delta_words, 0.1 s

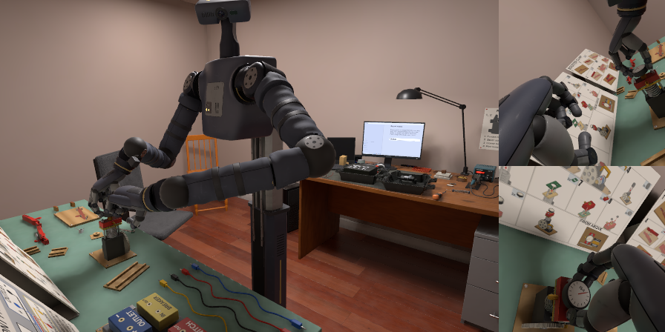R -463 366 936, 0 100 -1, -89 0 -45, 33, tips 12 21 125, 23 68 125, 6 68 125, -10 43 56, -22 42 51. L -332 310 736, -51 82 25, 74 57 -36, 11, tips 18 -28 106, 18 -66 108, 7 -43 75, -10 -40 66, -21 -39 60. Base. Camera 1383, 0 23 97, 100 2 0

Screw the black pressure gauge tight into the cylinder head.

R near 1 tipaway 1 cw 1 close 14t501503500i500499500m500499500r500500500l501500501 L down 1 near 1 tipaway 0 close 1t500500500i500501500m500500499r500500500l500500500 B500500500
